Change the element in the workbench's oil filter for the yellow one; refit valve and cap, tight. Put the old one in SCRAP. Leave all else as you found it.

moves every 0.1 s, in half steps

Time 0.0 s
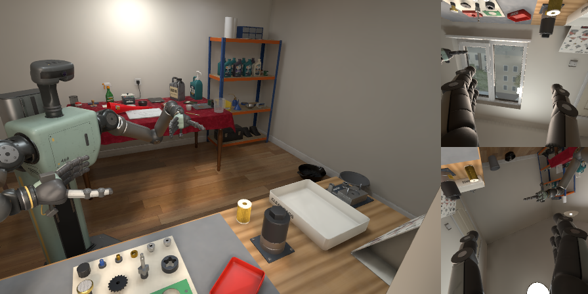C525 R411601403567507574428479566126t500425645i523574647m500574647r477574647e306645362 L467602511535507406594498535126t500576645i523426647m500426647r477426647e403652608

R498498502 L498498502
R498496502 L498496502
R498488502e500488500 L498488502e500488500
R498476500e500476500 L498476500e500478498
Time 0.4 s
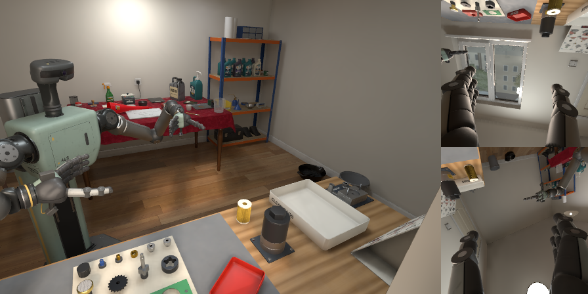C525 R411600403567507574428479566126t500425645i523574647m500574647r477574647e306644362 L467600511535507406594498535126t500576645i523426647m500426647r477426647e403650608

R498466500e500466500 L498466502e500468498
R498458502e502460498 L498458502e502460500
R498450502e505454497 L498450502e506452501
R498450502e505454497 L498450502e506452501
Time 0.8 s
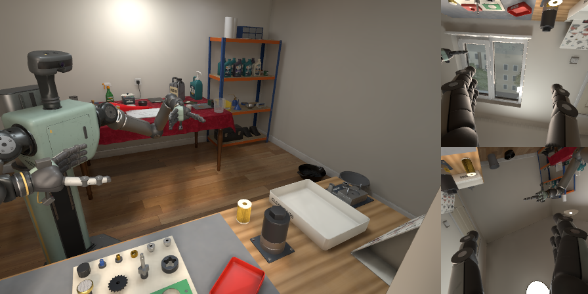C525 R411590403567507574428479566126t500425645i523574647m500574647r477574647e307636362 L467590511535507406594498535126t500576645i523426647m500426647r477426647e403642608

R498454502e502458498 L498456500e502458500
R498458502e502460500 L498458500e500460500
R498458500e502460500 L498458502e500458498
R498458500e500458500 L498458502e500458498
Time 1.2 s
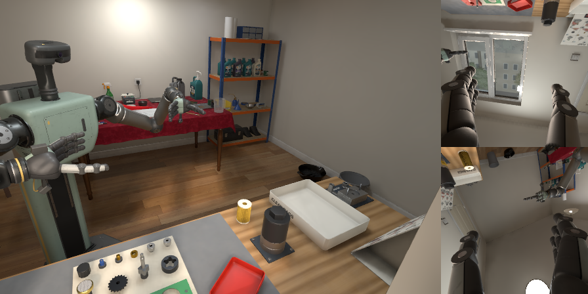C525 R411581403567507574428479566126t500425645i523574647m500574647r477574647e307626362 L467581511535507406594498535126t500576645i523426647m500426647r477426647e403632608

R498456502e500458500 L498456502e500458498
R498456502e500458500 L498456502e502456500
R496460501e500460500 L498458502e500460500
R496460501e500460500 L498458500e500460498
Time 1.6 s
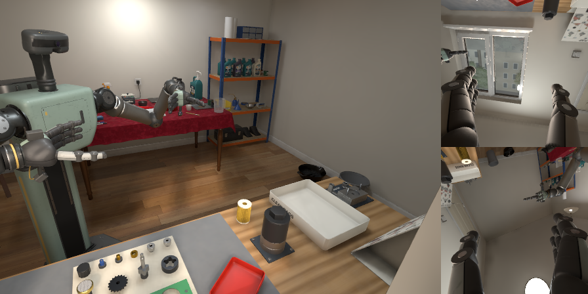C525 R411572403567507574428479566126t500425645i523574647m500574647r477574647e307617362 L467572511535507406594498535126t500576645i523426647m500426647r477426647e403623608

R498458502e502458500 L498458500e500460498
R498454500e502456498 L498456502e502456500
R498458500e502460500 L498460502e500460500
R498460502e500460500 L496460501e500460500
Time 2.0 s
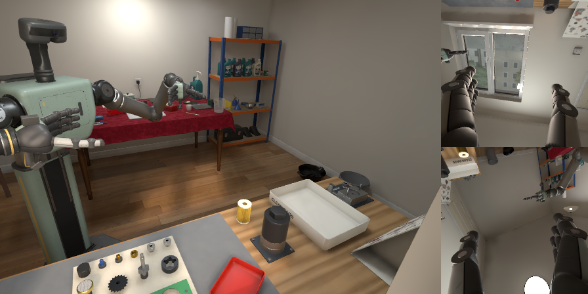C525 R411563403567507574428479566126t500425645i523574647m500574647r477574647e307608362 L467563511535507406594498535126t500576645i523426647m500426647r477426647e403614608

R498460502e500460500 L496460501e500462498
R498458502e502458500 L498458502e500460498
R498458502e502458500 L498456502e500458498
R498462502e500460502 L498462502e498460500
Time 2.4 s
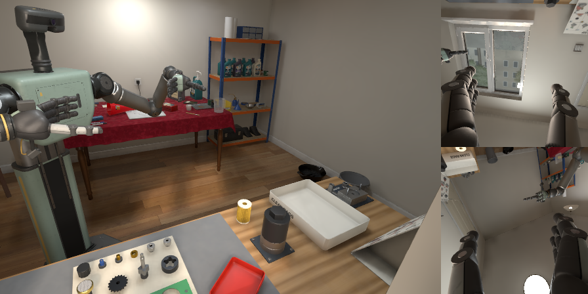C525 R411554403566507574428479566126t500425645i523574647m500574647r477574647e307599362 L467554511535507406594498535126t500576645i523426647m500426647r477426647e403605608

R498470502e498466502 L498470502e496468499
R496482501e498478502 L498482502e498480498
L498492500
R498496500 L498496500
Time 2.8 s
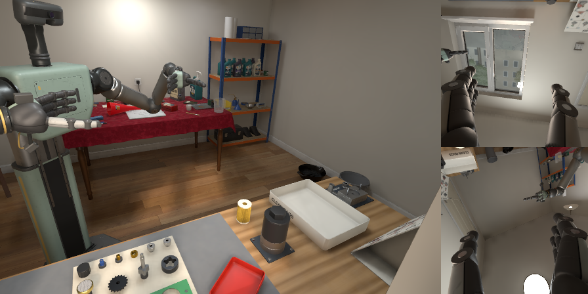C525 R410551403567507574428479566126t500425645i523574647m500574647r477574647e306595363 L467551511535507406594498535126t500576645i523426647m500426647r477426647e402601608

hold
hold
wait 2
B502503498
B505509494
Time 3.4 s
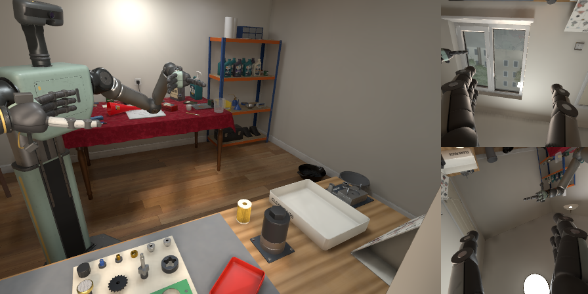C525 R411551403567507574428479566126t500425645i523574647m500574647r477574647e306594363 L467551511534507406594498534126t500576645i523426647m500426647r477426647e403601608

B508515490
B512521486
R502498509 B515526482
B519532479
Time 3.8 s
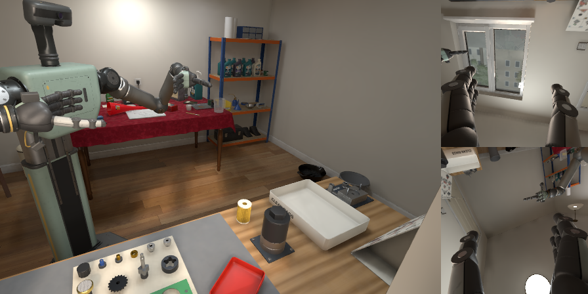C525 R414551405570507571431479569126t500425645i523574647m500574647r477574647e308594369 L475551511531507405595498531126t500576645i523426647m500426647r477426647e415601610

B521536476
B524540473
B526545469
B529549466
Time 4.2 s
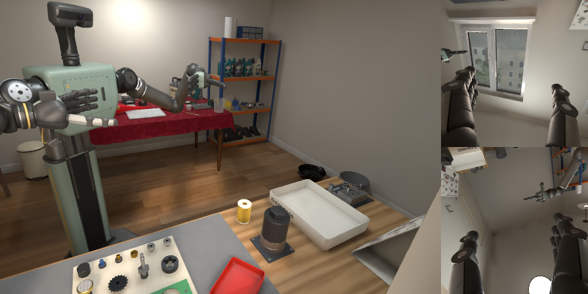C525 R422551409575507565437479575126t500425645i523574647m500574647r477574647e314595382 L491551509523507403597498523126t500576645i523426647m500426647r477426647e440601613

B531552464
B534555462
B535557460
B536559459
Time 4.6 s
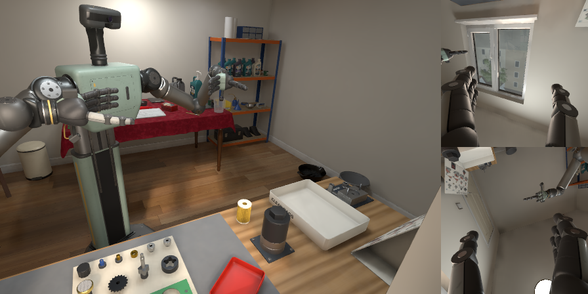C525 R434551414582507556446479582126t500425645i523574647m500574647r477574647e323594399 L514551505511507401599498511126t500576645i523426647m500426647r477426647e475601614

B536560459
B537562458
B538562457
B538562457
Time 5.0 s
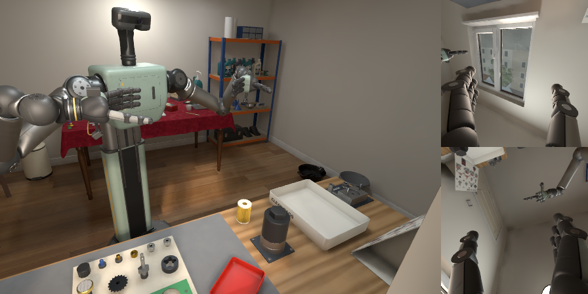C525 R447551417589507545457479588126t500425645i523574647m500574647r477574647e335595417 L538551498499507400600498498126t500576645i523426647m500426647r477426647e513601611

B537561458
B536560459
B535558460
B534555461
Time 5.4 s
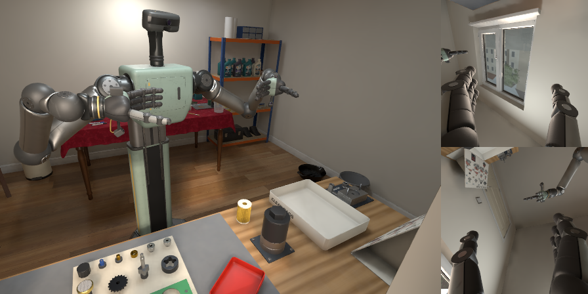C525 R461551419594507534468479593126t500425645i523574647m500574647r477574647e349595433 L562551487486507401599498486126t500576645i523426647m500426647r477426647e551601602

B532553463
B530550466
B528547468
B525542471
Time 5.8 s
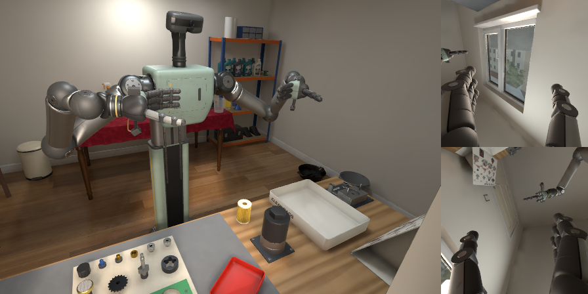C525 R472551419597507523478479595126t500425645i523574647m500574647r477574647e363595445 L580551476475507403597498475126t500576645i523426647m500426647r477426647e581601592

B522538474
B519533477
B516528481
B513523485
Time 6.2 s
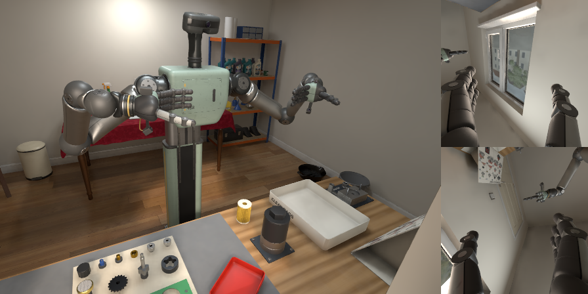C525 R480551418598507517485479597126t500425645i523574647m500574647r477574647e372595452 L591551468469507405595499468126t500576645i523426647m500426647r477426647e601601583

B511518488
B507512491
B503506496
hold
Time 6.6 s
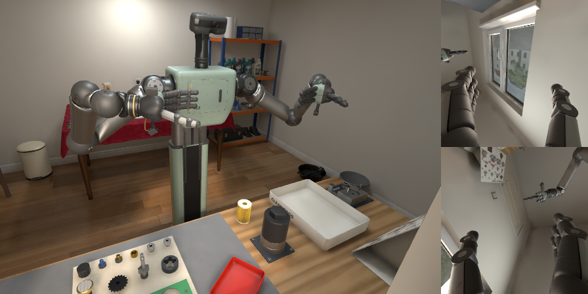C525 R483551417599507514488479597126t500425645i523574647m500574647r477574647e376595454 L596551464466507406594499466126t500576645i523426647m500426647r477426647e608601579

hold
hold
hold
hold
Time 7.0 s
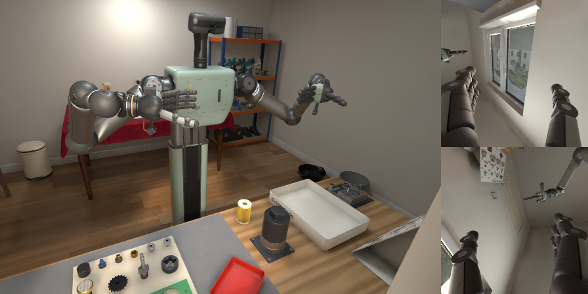C525 R482551418599507514488479597126t500425645i523574647m500574647r477574647e376595454 L594551464466507406594498466126t500576645i523426647m500426647r477426647e608601579

hold
hold
hold
hold
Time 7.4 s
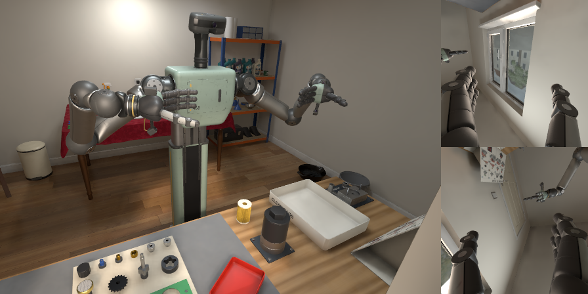C525 R482551418599507514488479597126t500425645i523574647m500574647r477574647e376595454 L595551464466507406594498466126t500576645i523426647m500426647r477426647e608601579

L498500502
L496508497497506495500t500496500i500504500m500504500r500504500
L492516490496514491500t500495500i500505500m500505500r500505500
L489526484492522488500t500495500i500505500m500505500r500505500
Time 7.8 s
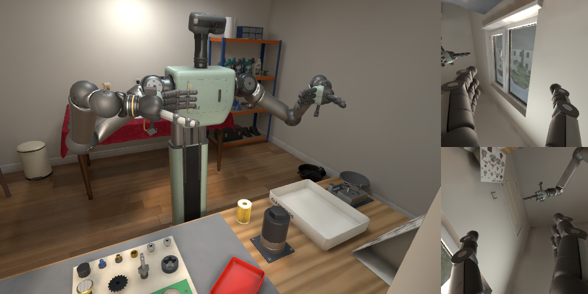C525 R482551418599507514488479597126t500425645i523574647m500574647r477574647e376595454 L594553463462507408592495461126t500573645i523429647m500429647r477429647e608601578

L487532481491528486500t500496500i500504500m500504500r500504500
L486536479489530484500t500496500i500505500m500505500r500505500
L484536478489530482500
L484534478489530482500t500497500
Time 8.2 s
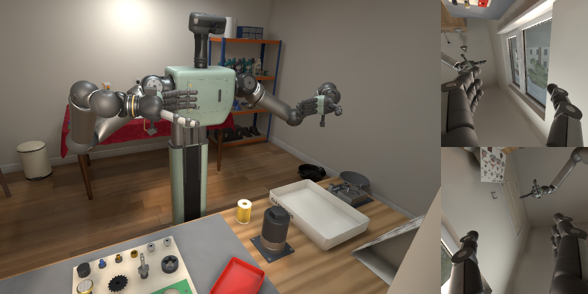C525 R482551417599507514488479597126t500425645i523574647m500574647r477574647e376595454 L590561458443506418580481443115t500568645i523435647m500435647r477435647e609600574

L486532481487528481500t500498501i500501500m500501500r500501500
L486532481487528481500t500485503i500508502m500508502r500508502
L486532479488528479500t500499500i500500499m500500499r500500499
L486532479486528479500t500493501i500504501m500504501r500504501
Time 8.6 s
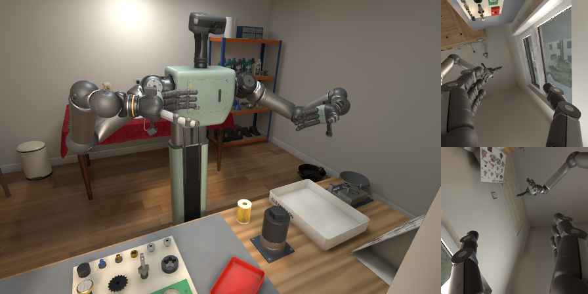C525 R482551418599507514488479597126t500425645i523574647m500574647r477574647e376595454 L587568453428508431562464430103t500560647i523440648m500440648r477440648e613593567

L486530481486528479500t500505498i500496499m500496499r500496499
L485528483486526481500
L485528483486526481500i500497499m500497499r500497499e516444450
L486530481486526479500e516430452
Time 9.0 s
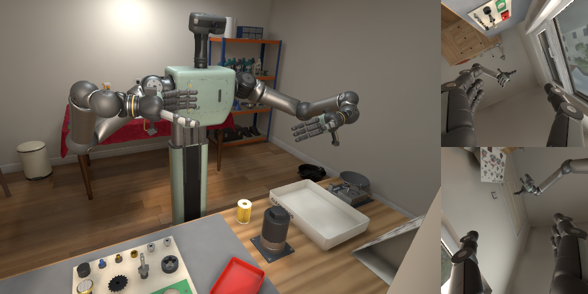C525 R482551417599507514488479597126t500425645i523574647m500574647r477574647e376595454 L584575449416513447540448424110t500564646i523436647m500436647r477436647e616584556

L487528481486526477500e511422447
L485530483486526479500e503426444
L485528483486526479500e496422440
L485528483486524477500e494422440
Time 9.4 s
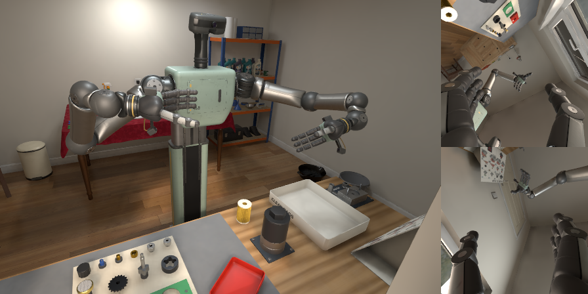C525 R482551417599507514488479597126t500425645i523574647m500574647r477574647e376595454 L581582445410521462516435425111t500565645i523436647m500436647r477436647e617568545

L485528483484524476500e484424436
L485530485484526476500e476428428
L487528485486526477500
L487528483486524477500
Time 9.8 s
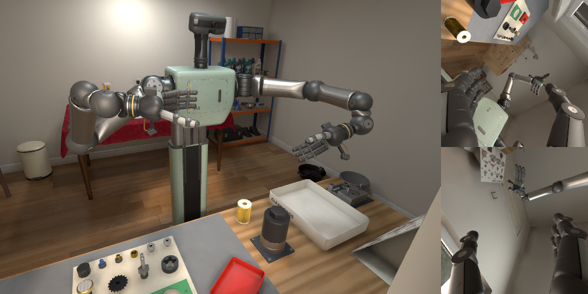C525 R482551418599507514488479597126t500425645i523574647m500574647r477574647e376595454 L578588441408533477490426433111t500565645i523436646m500436646r477436646e613552531

L485526483486524477500
L485526485486524477500
L487524485485524474500
L487526485485524474500
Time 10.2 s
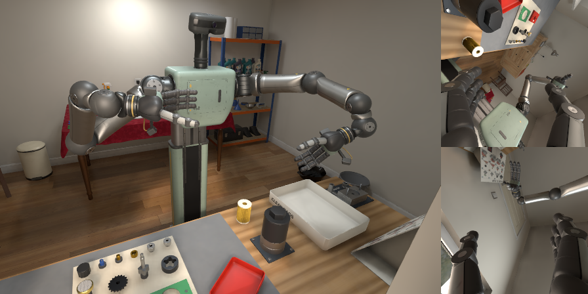C525 R482551417599507514488479597126t500425645i523574647m500574647r477574647e376595454 L575594436412547489466423446111t500565645i523436646m500436646r477436646e605541519

L487526485486524477500
L485526485486524477500
L485524485485522474500
L484524487485522474500
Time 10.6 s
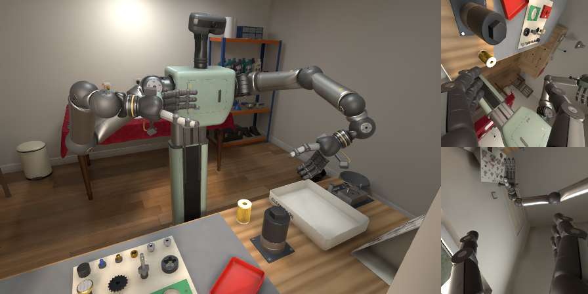C525 R482551417599507514488479597126t500425645i523574647m500574647r477574647e376595454 L572600432421561498444426463111t500565645i523436646m500436646r477436646e597536511

L486524487487524475500
L487524485487524475500
L485524485487522475500
L484524487487522473500
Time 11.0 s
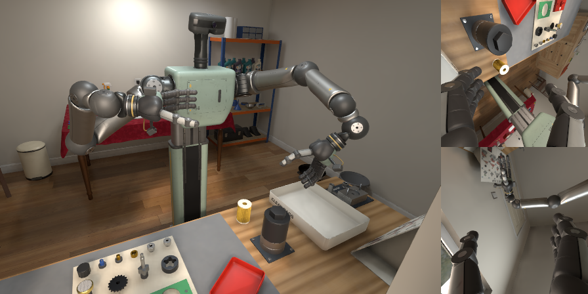C525 R482551417599507514488479597126t500425645i523574647m500574647r477574647e376595454 L569606429434575504426436481111t500565645i523436646m500436646r477436646e589531505

L484524487487522473500
L486524487487522473500
L486524487487522473500e459494471
L486524487489522473500
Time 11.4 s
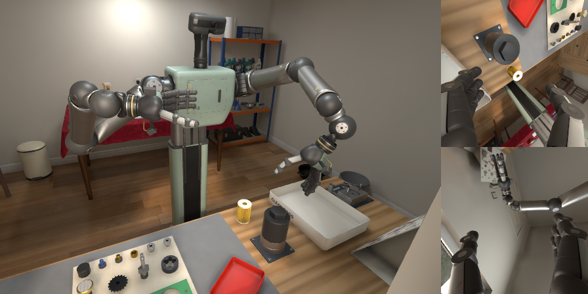C525 R482551417599507514488479597126t500425645i523574647m500574647r477574647e376595454 L566612425452587506412452501112t500565645i523436646m500436646r477436646e581528501

L484524487489522473500
L486524487489522471500
L486522487489520471500
L484522487490520469500
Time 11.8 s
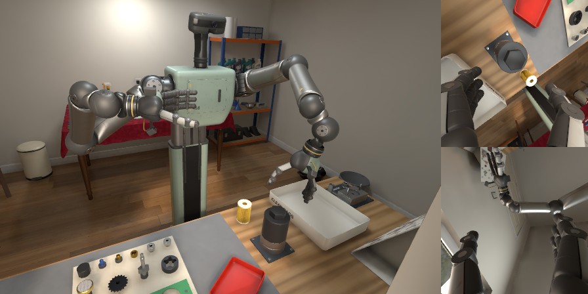C525 R482551417599507514488479597126t500425645i523574647m500574647r477574647e376595454 L563618421472596506406471519112t500565645i523436646m500436646r477436646e573525497

L484524489492520470500
L486524489491520472500
L488520489491518474500
L491516492494514480500
